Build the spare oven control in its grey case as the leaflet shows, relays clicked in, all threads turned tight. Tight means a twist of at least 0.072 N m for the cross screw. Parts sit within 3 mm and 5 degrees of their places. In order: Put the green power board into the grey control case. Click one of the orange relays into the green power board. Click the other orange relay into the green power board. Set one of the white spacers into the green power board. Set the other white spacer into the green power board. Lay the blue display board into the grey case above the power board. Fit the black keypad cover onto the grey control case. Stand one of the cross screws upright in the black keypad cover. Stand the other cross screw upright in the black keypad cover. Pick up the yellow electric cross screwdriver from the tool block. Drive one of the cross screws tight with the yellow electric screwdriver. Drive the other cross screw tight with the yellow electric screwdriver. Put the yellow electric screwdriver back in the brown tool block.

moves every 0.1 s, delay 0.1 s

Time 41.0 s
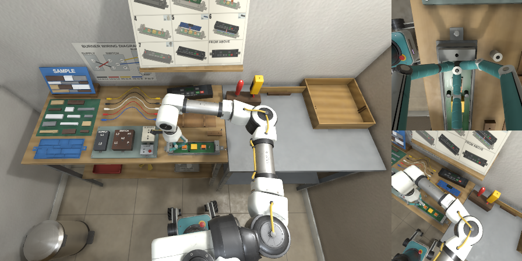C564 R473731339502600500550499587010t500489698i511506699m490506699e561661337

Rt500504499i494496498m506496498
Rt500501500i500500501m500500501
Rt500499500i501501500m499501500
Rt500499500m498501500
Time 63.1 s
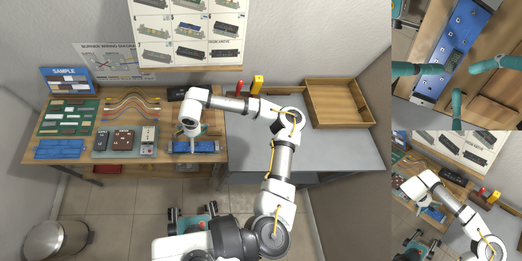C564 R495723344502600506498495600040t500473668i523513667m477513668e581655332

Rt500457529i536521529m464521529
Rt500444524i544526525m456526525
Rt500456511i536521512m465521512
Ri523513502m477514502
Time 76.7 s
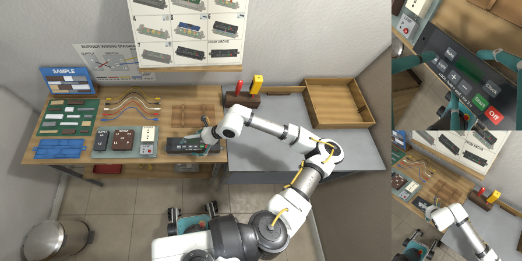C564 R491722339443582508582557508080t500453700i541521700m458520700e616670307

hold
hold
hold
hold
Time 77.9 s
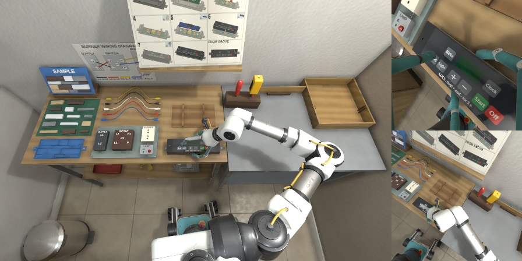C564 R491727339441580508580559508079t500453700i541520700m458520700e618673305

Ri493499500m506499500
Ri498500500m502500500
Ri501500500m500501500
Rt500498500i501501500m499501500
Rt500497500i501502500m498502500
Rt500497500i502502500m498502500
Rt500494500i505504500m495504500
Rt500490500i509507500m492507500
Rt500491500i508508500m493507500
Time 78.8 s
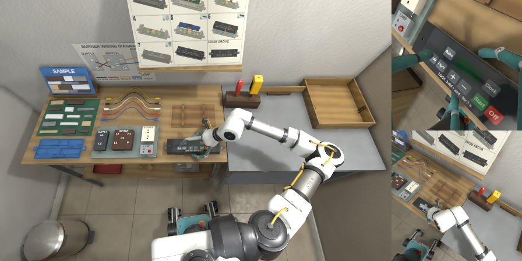C564 R491728339441580508580559508092t500447700i546523700m453523700e618673305

Ri505505499m496505500
hold
Ri500501500
Ri500501500
R499495499
R499490499m500501500
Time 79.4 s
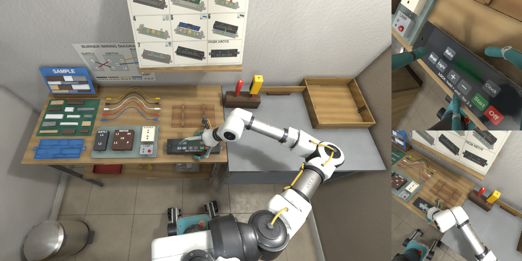C564 R491728339441580508580559508107t500440700i552530700m448529700e618673305

R499481499
R499475499
R499476499
R498481498
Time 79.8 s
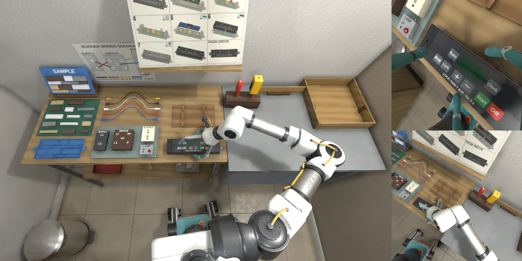C564 R491723339440580508580559508107t500440700i552530700m448530700e618671305

R498488498
hold
hold
R499499499
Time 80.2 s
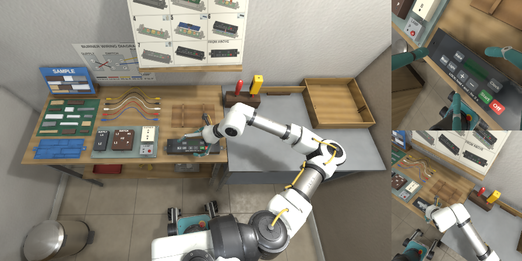C564 R491718339441580508580559508107t500440700i552530700m448530700e617670306

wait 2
Rt500506500i495497500m504497500
Rt500511500i490495500m509495500
Rt500512500i490494500m510494500
Rt500512500i490494500m510494500
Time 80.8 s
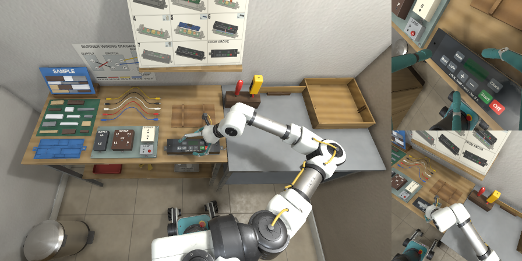C564 R491718339441580508580559508091t500449700i545526700m455526700e617670306

Rt500512500i490494500m510494500
Rt500512500i490494500m510494500
Rt500512500i489494500m511494500
Rt500512500i489494500m511494500
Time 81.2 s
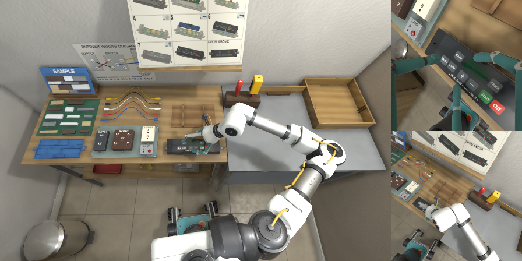C564 R491718339441580508580559508061t500464700i533519700m467519700e617670306

Rt500512500i489494500m511494500
Rt500512500i489494500m511493500
Rt500506500i490494500m510494500
Rt500505500i495497500m505497500
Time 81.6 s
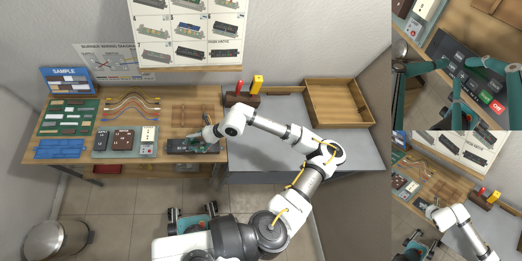C564 R491718339441580508580559508029t500480700i519511700m482511700e617670306

Rt500501499m502499499
Rt500510497i490494496m511494496
R501499500501499499500t500502500i498499500m502499500
R503499502503497498500t500506498i492495497m508495497
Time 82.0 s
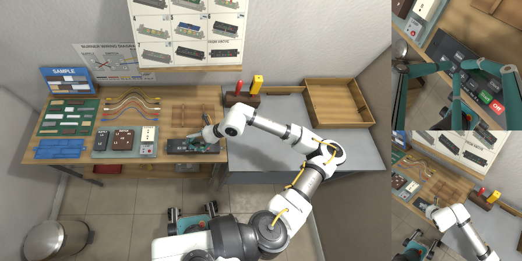C564 R491718339441580508580559508010t500488698i510506698m491505698e617670306

R509499506506492495500t500497502i504502502m495503502
R515499510510486492500
R520499514514480489500m495503502e502490500
R524499516516476487500t500499500
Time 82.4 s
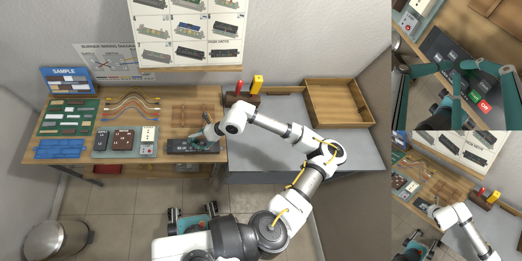C564 R495718341445583508582553521016t500485700i512507699m487507699e617669306

R526499518516474486500
R527499519516473486500
R527500519515472485500
R527500519514471485500
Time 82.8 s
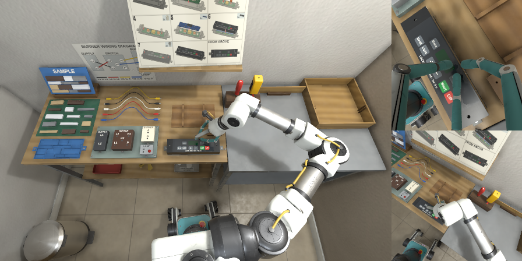C564 R504719348455589509578534553017t500485699i513507700m487508699e617666307

R527500519513471485500
R527500519512471485500
R528500519511470485500
R527500519510470484500
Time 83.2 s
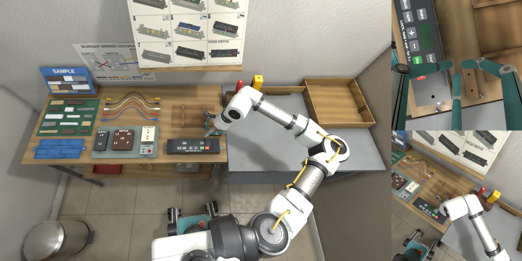C564 R514720355467594510559512580017t500485699i513507700m487508699e616664308

R527500519509470484500
R527501519508470484500
R526504518507469485500e495492505
R523509516506469485500
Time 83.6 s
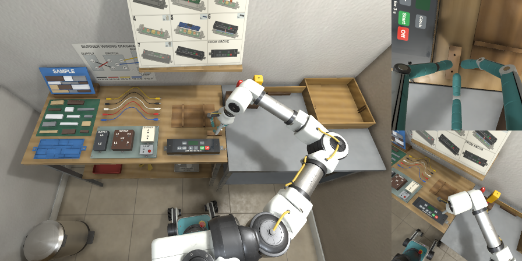C564 R525721361481598510528495596017t500485699i513507700m487508699e615662310

R520514514505469485500
R516519512504471485500
R513518509503475487500
R509515506502482490500
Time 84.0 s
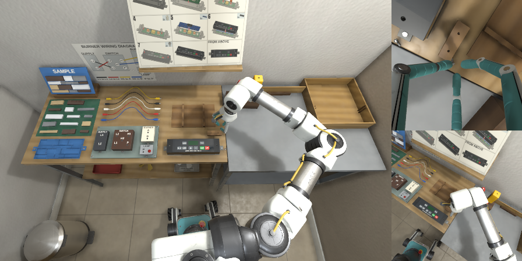C564 R532726367494599511492488599017t500485699i513507700m487508699e613660312

R505509503501489494500
R502504501500494497500
hold
hold
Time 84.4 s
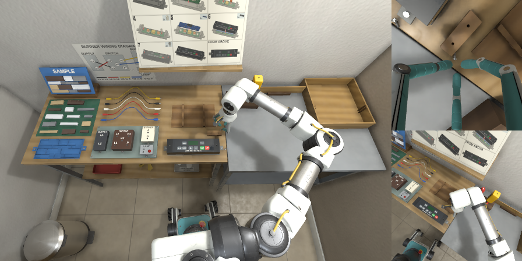C564 R535729368499599512478488597017t500485699i513507700m487508699e611661313

hold
R499503499496496499500
R498509501492492498500
R498514502491490498500
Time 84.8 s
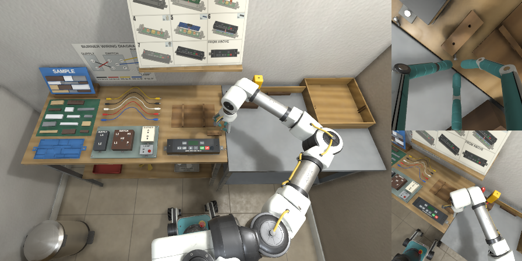C564 R535730368499600509476491597017t500485699i513507700m487508699e611661314

R498516502492491499500
R499511500
hold
hold
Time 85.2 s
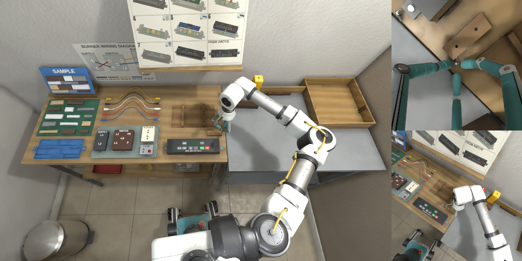C564 R535735368500600501467499594017t500485699i513507700m487508699e607663316

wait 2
R499500499
R499502499
R499503499
R499503499
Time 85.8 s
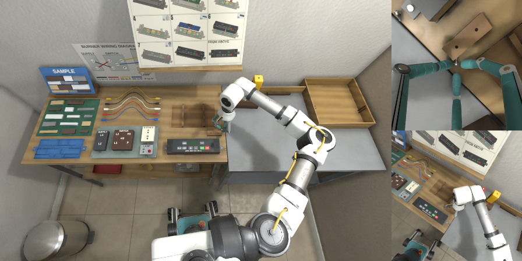C564 R535736368500600501467499594017t500485699i513507700m487508699e607663316

R499502499
hold
hold
Rt500504500i496498500m504498500
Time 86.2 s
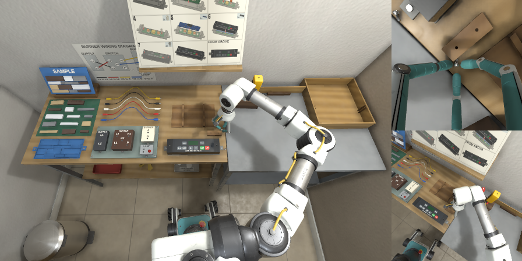C564 R535736368500600501467499594017t500485699i513507699m487507699e607664317

hold
Rt500505500i496498500m504498500
Rt500504500i496498500m504498500
Rt500505500i496498500m504498500
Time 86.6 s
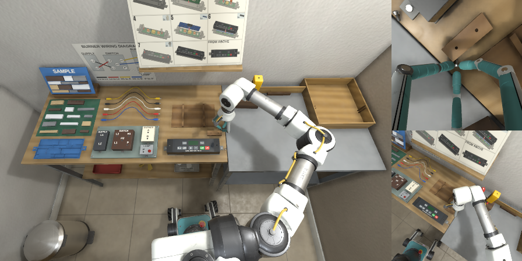C564 R535736368500600501467499594008t500489699i510506699m491505699e607664317

Rt500499500i501500500m504498500
Ri501500500m504498500
Rt500501500i499499500m500499500
Rt500503500i497499500
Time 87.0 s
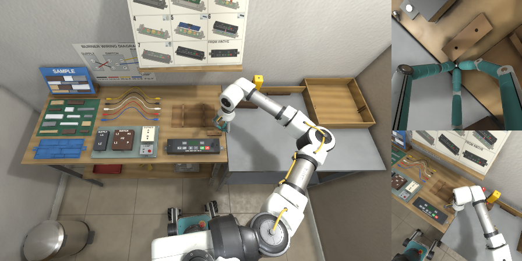C564 R535736368500600501467499594005t500489699i510506699m496503699e607664317

Rm499500500
Rm501500499
hold
hold
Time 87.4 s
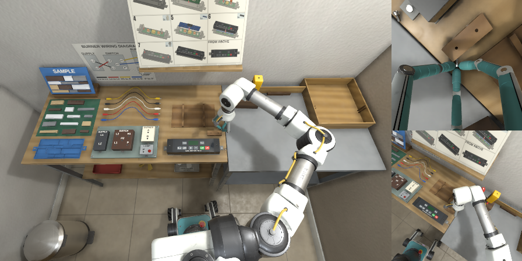C564 R535736368500600501467499594005t500490700i509506700m495503699e607664317

hold
R500501499
R500500499
R500499499
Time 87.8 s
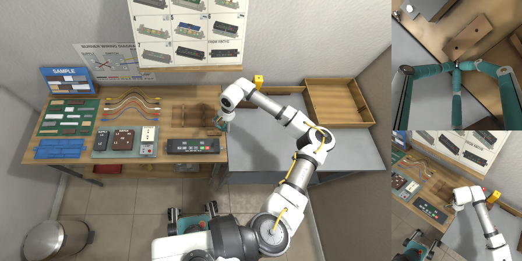C564 R535736368500600501467499594004t500491700i509506700m496502698e608664317

hold
R500498499
R499496499i498497499
R499495499
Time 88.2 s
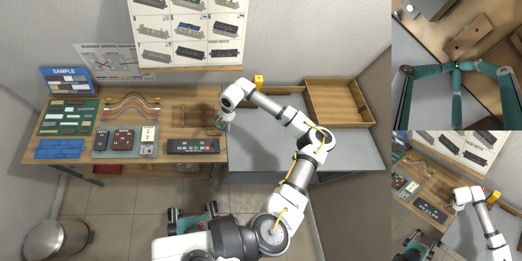C564 R535736368500600501467499594004t500491700i509507700m496503698e608664316

R499495499
hold
hold
hold
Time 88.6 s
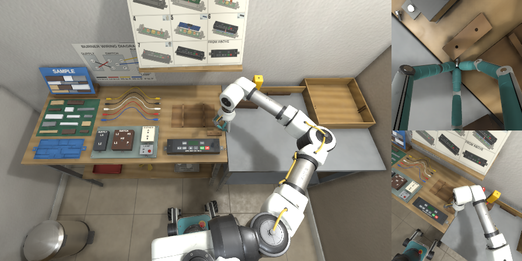C564 R535735368500600501467499594004t500491700i509506700m496503698e607663316

R499494499
R499489498500500499500
R498480495501501498500
R496472490503502496500
R492464480506504493500
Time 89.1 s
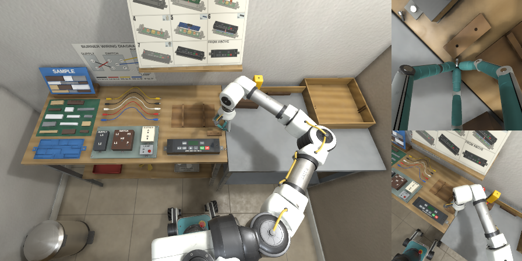C564 R535732368501600501467499594004t500491700i509506700m496503698e607662317

R489461469508505491500
R486472457509506490500
R485485449509506491500e495488504
R486497449507505492500
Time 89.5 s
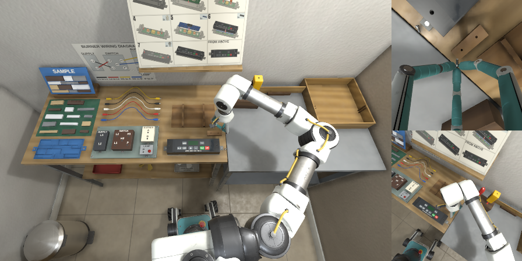C564 R532721360509599509471494596004t500491700i509506700m496503698e606657318

R488501456506504494500
R490502467504503496500
R494501478502502497500
R496500488
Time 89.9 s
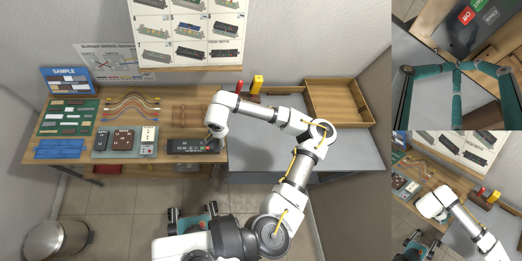C564 R529721346518597516476488596004t500491700i509506700m496503698e604655320

R498499494500501499500
hold
hold
R499499499
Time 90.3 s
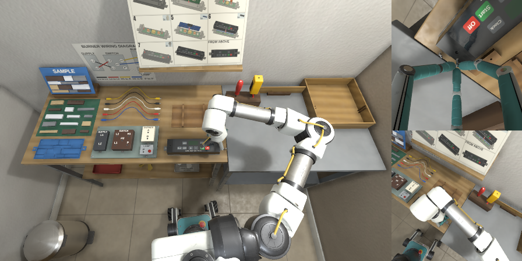C564 R529721343519597517477488597004t500491700i509506700m496503698e602655321

hold
R498499498502500499500e499496500
R497500497505500496500e493488504
R495500495509500492500e484480510
R494501493512499488500e473475515
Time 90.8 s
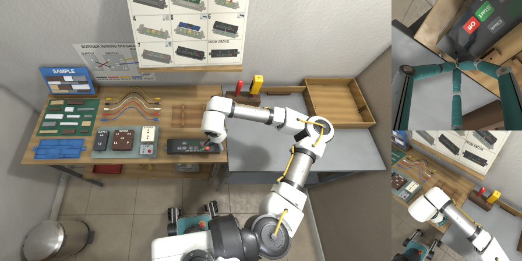C564 R528721343522596520477485596004t500491700i509506700m496503698e601653322

R493502493515499486500e462474519
R493502492516499485500e457472520
R493503493516500485500e451474520
R493502493516500484500e443475519
